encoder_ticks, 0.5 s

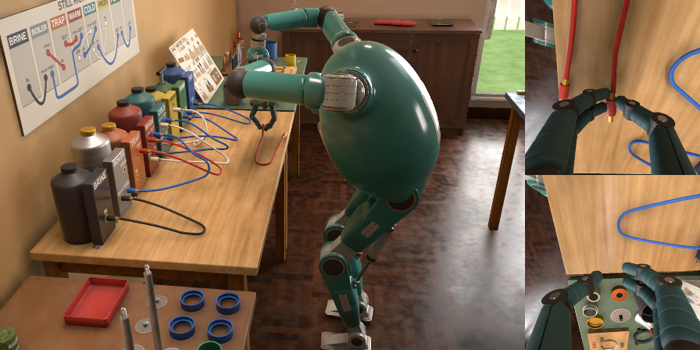R joints 99 98 -69 112 100 -87 31, 461 -375 161, 5 -3 -100, 99 12 5, 27, tips 0 -23 145, 12 21 146, -12 22 146. L joints 114 14 -80 89 84 -83 -69, 390 -154 52, 7 -4 -100, 98 20 6, 7, tips 0 12 144, 12 -11 145, -12 -14 146. Torso joints 405. Base. Camera -32 1730 821, 20 -87 -45, -98 -21 -2
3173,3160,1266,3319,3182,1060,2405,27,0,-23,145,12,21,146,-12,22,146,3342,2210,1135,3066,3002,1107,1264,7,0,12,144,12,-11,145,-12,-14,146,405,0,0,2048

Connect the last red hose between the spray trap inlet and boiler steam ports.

3165,3126,1278,3470,3159,1077,2586,27,0,-23,145,12,21,146,-12,22,146,3350,2339,1180,3077,3044,1052,1452,0,0,-10,132,12,7,137,-12,4,138,405,0,0,2048
